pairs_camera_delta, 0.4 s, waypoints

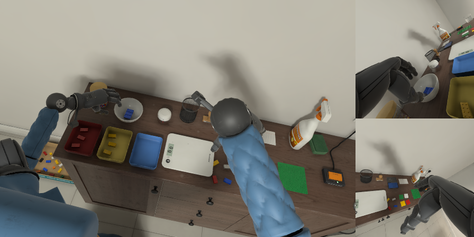R 143 49 664, -14 55 82, 81 -42 42, 96, tips 17 -13 122, 29 106 123, 6 107 125, -18 107 121. L -276 -46 1054, 31 30 90, -81 58 8, 48, tips 17 -14 123, 26 -79 125, 6 -79 124, -15 -79 121. Camera 1003, 14 -55 -82

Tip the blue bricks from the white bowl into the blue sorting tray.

R: position x=+0 y=+0 z=+0 | L: position x=-2 y=+17 z=+36 rotation rx=+0.0 ry=-0.1 rz=+0.0 grip=-10 thumb thumb_x=+0 thumb_y=-7 thumb_z=+0 index index_x=+0 index_y=+7 index_z=+0 middle middle_x=+0 middle_y=+6 middle_z=+0 ring ring_x=+0 ring_y=+7 ring_z=+0
